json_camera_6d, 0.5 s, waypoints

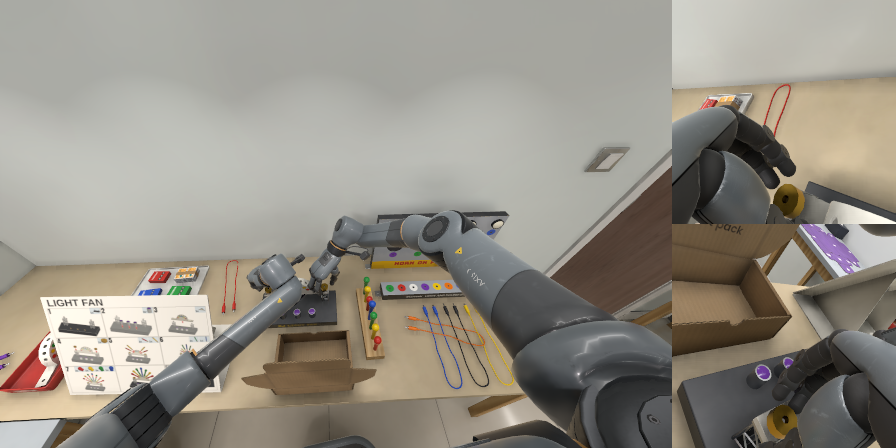R -36 212 767, 0 75 66, -80 40 -45, 36, tips 17 20 124, 26 73 125, 6 72 124, -13 40 66. L -229 216 761, 0 75 66, 82 38 -43, 37, tips 17 -20 123, 26 -74 125, 6 -74 125, -13 -40 67. Base. Camera 782, 0 -74 -67
{"right": {"position": [-0.036, 0.212, 0.767], "rotation": [0.604, 0.523, -0.601, -0.797, 0.401, -0.452], "gripper": 0.036, "thumb": [0.017, 0.020, 0.124], "index": [0.026, 0.073, 0.125], "middle": [0.006, 0.072, 0.124], "ring": [-0.013, 0.040, 0.066]}, "left": {"position": [-0.229, 0.216, 0.761], "rotation": [0.577, -0.536, 0.617, 0.817, 0.380, -0.434], "gripper": 0.037, "thumb": [0.017, -0.020, 0.123], "index": [0.026, -0.074, 0.125], "middle": [0.006, -0.074, 0.125], "ring": [-0.013, -0.040, 0.067]}, "base": [0.000, 0.000, 0.000]}

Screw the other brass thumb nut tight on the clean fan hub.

{"right": {"position": [-0.039, 0.213, 0.768], "rotation": [0.599, 0.526, -0.604, -0.801, 0.398, -0.448], "gripper": 0.017, "thumb": [0.018, 0.036, 0.121], "index": [0.025, 0.063, 0.123], "middle": [0.006, 0.064, 0.123], "ring": [-0.013, 0.040, 0.064]}, "left": {"position": [-0.230, 0.217, 0.761], "rotation": [0.577, -0.536, 0.617, 0.817, 0.380, -0.434], "gripper": 0.022, "thumb": [0.018, -0.032, 0.122], "index": [0.025, -0.066, 0.124], "middle": [0.006, -0.064, 0.123], "ring": [-0.013, -0.040, 0.066]}, "base": [0.000, 0.000, 0.000]}
